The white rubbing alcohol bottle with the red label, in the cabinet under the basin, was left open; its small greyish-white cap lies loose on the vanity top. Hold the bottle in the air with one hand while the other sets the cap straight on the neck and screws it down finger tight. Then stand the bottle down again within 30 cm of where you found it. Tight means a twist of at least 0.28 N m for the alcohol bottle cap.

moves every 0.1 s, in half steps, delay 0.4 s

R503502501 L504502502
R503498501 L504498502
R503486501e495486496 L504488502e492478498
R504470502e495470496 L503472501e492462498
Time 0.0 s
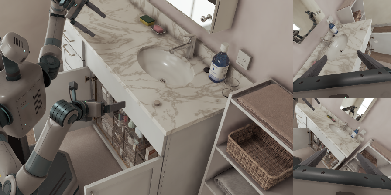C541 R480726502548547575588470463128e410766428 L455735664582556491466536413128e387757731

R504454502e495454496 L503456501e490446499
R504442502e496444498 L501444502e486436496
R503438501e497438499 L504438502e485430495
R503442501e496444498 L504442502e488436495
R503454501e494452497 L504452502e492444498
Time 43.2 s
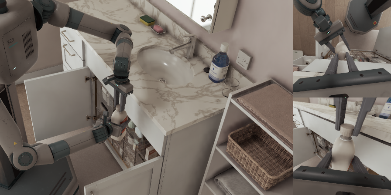C541 R491823577535544583592500461066e395786479 L489796571499600500429499570031e485741655

L502506503499484498500
L504506502500474500500
L504506502498466501500
L502510503498462501500
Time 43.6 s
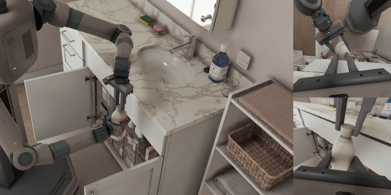C541 R491822577535544583592500461066e396786479 L489796571499600500428499569031e484741655

L500510504500462500500
L499510503500468500500
L499510498500480500500
L502506496500496500500
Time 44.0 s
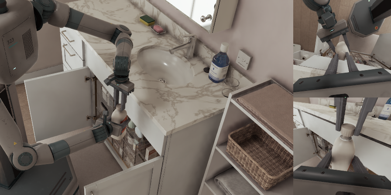C541 R491822577535543583592500461066e395785479 L489795571499600500417500555031e484743655

L503506498500512500500
L504506502500522500500
L502506503498526501500
L502508503500524500500
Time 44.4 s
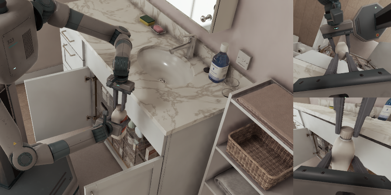C541 R491821577535543583592500461066e395786479 L489796571500600500410500543031e483744655

L503512501500520500500
hold
hold
hold
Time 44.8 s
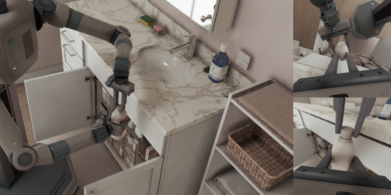C541 R491822577535543583592500461066e395785479 L489797571499600499417500555031e483744656

hold
L501508502500524500500e507490496
L501508502500554500500
L501508502499588498500
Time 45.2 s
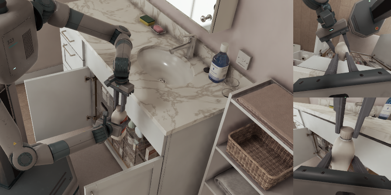C541 R491822577535543583592500461066e395786479 L489797571499600499420500560031e483743656

L503508501499612498500
L503508501499628498500
L503508501499634498500
L503508501499636498500e516468495
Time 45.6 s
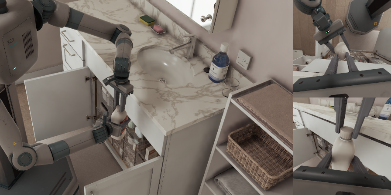C541 R491822577535543583592500461066e395786479 L489797571499600499438500579031e485741656

L501508502499636498500
L501508502499636498500
L502510503499634498500
L503510501498634497500
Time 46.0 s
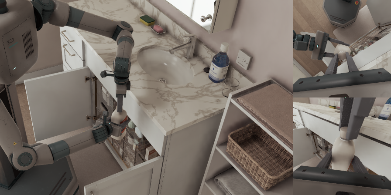C541 R491822577535543583592500461066e395786479 L489797571499600499512501599031e487736657

L504510502496634498500
L503510501497636499500e511472496
L501510502499636498500
L503508501499636498500
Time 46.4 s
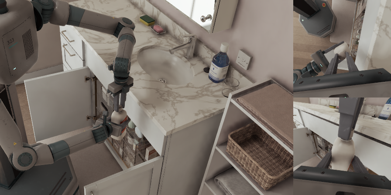C541 R491822577535544583592500461067e395786479 L489797571499600500581501559031e489731656

L503508501499636498500
L503510501497636499500
L501510502497634499500
L501510502498634501500
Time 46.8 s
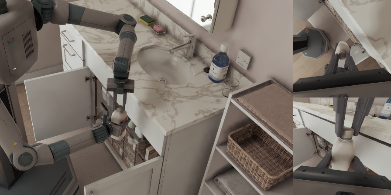C541 R491822577535544583592500461067e396786479 L489797571500600500598500481031e490726656

L501510502500636500500e508478491
L503510501500636500500e510474490
L503510501498632501500
L501510502498614501500
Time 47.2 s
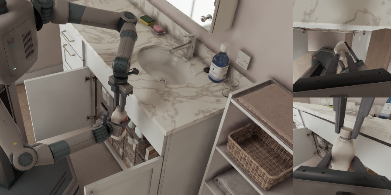C541 R491822577535544583592501461067e396786479 L489797571500600500553500415031e492722656

L501510502498592501500
L501510502500568500500
L503508501500554500500
L503510501498552501500
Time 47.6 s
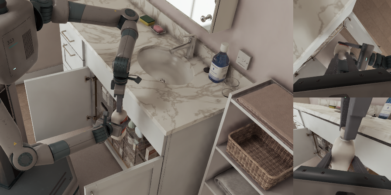C541 R491822577535543583592501461067e395786479 L489797571499600500477500403031e493718656

L503510501498556501500
L503510501498552501500
L503508501500542500500
L502508499500526500500
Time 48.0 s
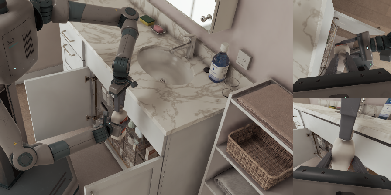C541 R491822577535543583592501461067e395786479 L489797571499600500442500418031e493716655

hold
hold
hold
L503508501498500501519
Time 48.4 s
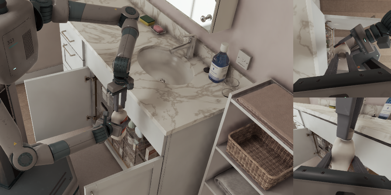C541 R491822577535543583592501461067e395786479 L489797571499600500423500436031e493715655

L503506501
L501502502
L501496502500496500500
L501496502500476500500
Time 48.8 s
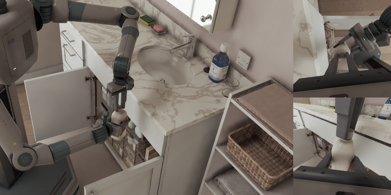C541 R491822577535543583592501461067e395786479 L489798571499600500422500438040e493715655

L503500501500450500500
L503502501501416502500e500508496
L503502501501390502500
L503502501501376502500
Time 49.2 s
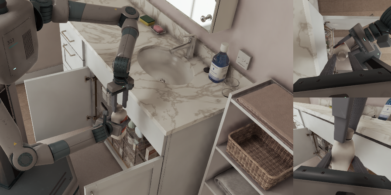C541 R491821577535543583592500461067e395786479 L489797571499600500424499434050e493715655

L501502502501372502500
L501502502501370502500
L503502501503370501500e497520495
L503504501503370501500
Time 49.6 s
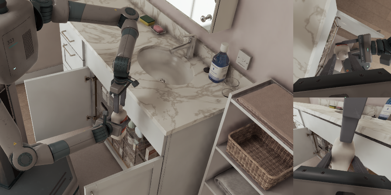C541 R491822577535543583592500461067e395786479 L489797571499600500474499403050e493718656

L503502501503370501500
L501504502501368502500
L503502501500368500500e495520496
L503502501500370500500
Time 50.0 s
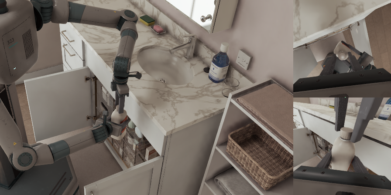C541 R491822577535543583592500461067e395786479 L489797571499600500551500414050e492721656

L503502501501370502500
L501502502501370502500
L501504502501370502500
L503502501501370502500e495522491
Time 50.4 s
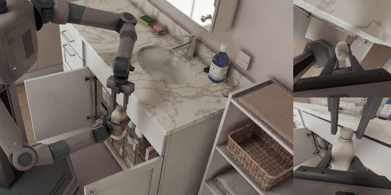C541 R491822577535543583592500461067e395785479 L489797571500600499597500477050e490725657

L503502501501370502500
L503502501501368502500
L501502502501368502500
L503502501501370502500
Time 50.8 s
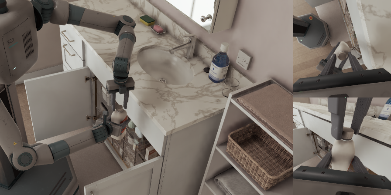C541 R491822577535543583592500461067e395786479 L489797571499600499585501553050e489730657

L503504501501370502500e492524491
L503504501501370502500
L503502501501372502500
L501502502501390502500
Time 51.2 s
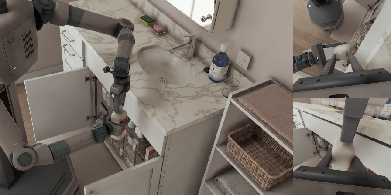C541 R491822577535543583592500461067e395786479 L489797571499600500521501598050e487735657

L501502502501412502500
L503502501500446500500
hold
hold
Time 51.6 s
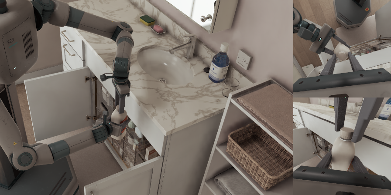C541 R491822577535543583592500461067e395785479 L489797571499600500447500585050e485739656

hold
hold
L501502502500500500496
hold
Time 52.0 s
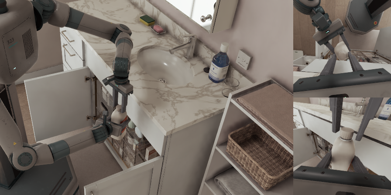C541 R491822577535543583592500461067e395785479 L489797571499600500429500570050e484741656

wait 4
L503504501500500500496
hold
L503502501500500500496
hold
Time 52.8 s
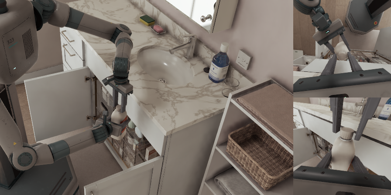C541 R491822577535543583592500461067e395785479 L489797571500600500429500570046e484741656

L503502501500500500496
hold
L501502502501500502496
L501502502
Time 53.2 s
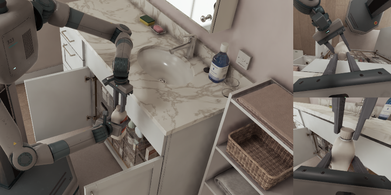C541 R491822577535543583592500461067e395785479 L489797571500600500429500570038e484741656

L501502502500500500496
hold
L501504502
L503508501
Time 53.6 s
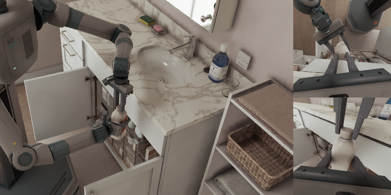C541 R491822577535543583592500461067e395785479 L489797571500600500429500570031e484741656

L503510501501514502500
L503508501500538500500
L501506502500570500500
L501506502500602500500e515472498
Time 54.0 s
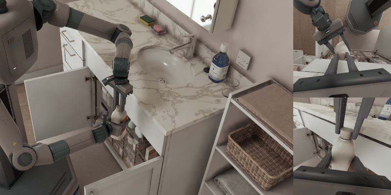C541 R491822577535543583592500461067e395785479 L489797571500600500429500570031e484742656

L501506502500622500500
L503506501498632501500
L503506501498634501500
L503506501497636499500
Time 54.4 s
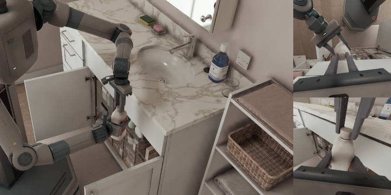C541 R491822577535543583592500461067e395786479 L489798571500600500450500587031e485739656

L501506502497636499500
L501506502497636499500e511472496
L500506500499636498500
L502506499497636499500
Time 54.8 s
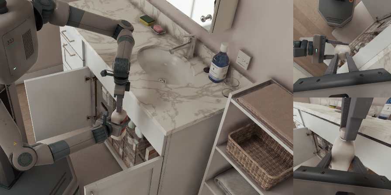C541 R491822577535544583592500461067e395786479 L489798571499600500526500597031e488734657

L500506500498636501500
L503506501498636501500
L501506502498636501500e511472491
L501506502498636501500
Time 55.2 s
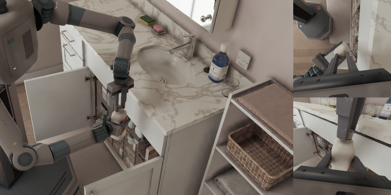C541 R491822577535544583592500461067e395786479 L489798571500600500589500546031e489729657

L500506500497636499500
L500506500497636499500
L501506502500638500500
L501506502500638500500
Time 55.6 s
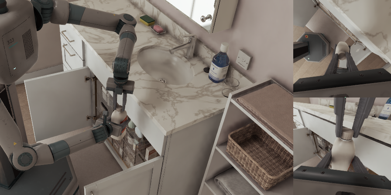C541 R491822577535544583592500461067e395786479 L489798571499600500594501467031e491724656

L503506501498636501500e509474488
L503506501497636499500
L501506502497624499500
L500506500497606499500
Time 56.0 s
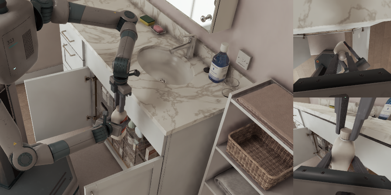C541 R491822577535543583592500461067e395786479 L489798571499600500539500408031e492720656

L500506500500584500500
L501506502500564500500
L503506501500556500500
L503506501497560499500
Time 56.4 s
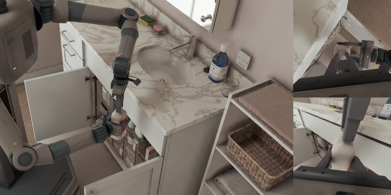C541 R492822577537543582591500459067e395786479 L489798571500600500464499407032e493717656

L503504501497560499500
L503504501498554501500
L502504499498540501500
hold
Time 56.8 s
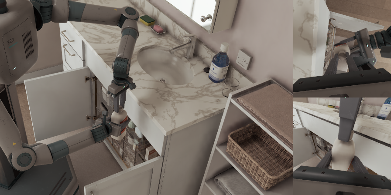C541 R492822577537544582591500459067e395786479 L489798571499600500432500426032e493715655

L500504500500514500500
L501504502
hold
hold
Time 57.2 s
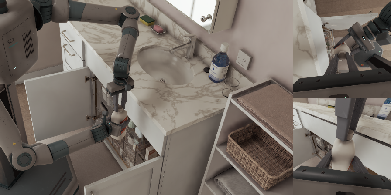C541 R492822577537543582591500459067e395786479 L489798571499600500415499447031e494714655

L501504502500504500525
hold
hold
hold
